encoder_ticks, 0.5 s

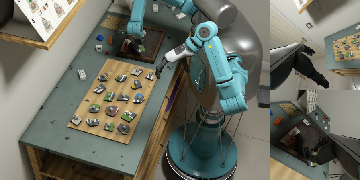R joints 120 43 -122 116 -75 103 14, 380 -290 121, 1 0 -100, -59 -81 -1, 4, tips 16 33 124, 16 60 125, 7 44 72. L joints 135 61 -63 107 98 -115 48, 388 310 475, 0 0 -100, -100 0 0, 96, tips 15 12 123, 21 -106 124, 4 -106 125. Torso joints 270. Base. Camera 781 1353 1509, -16 -68 -72, -98 21 2
3415,2532,656,3371,1197,3224,2203,4,16,33,124,16,60,125,7,44,72,3590,2740,1327,3262,3162,738,2589,96,15,12,123,21,-106,124,4,-106,125,270,0,0,2048

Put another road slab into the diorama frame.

3392,2663,623,3433,1260,3168,2434,2,15,34,124,15,59,125,6,44,72,3589,2740,1327,3262,3162,738,2588,96,15,12,123,21,-106,124,4,-106,125,270,0,0,2048
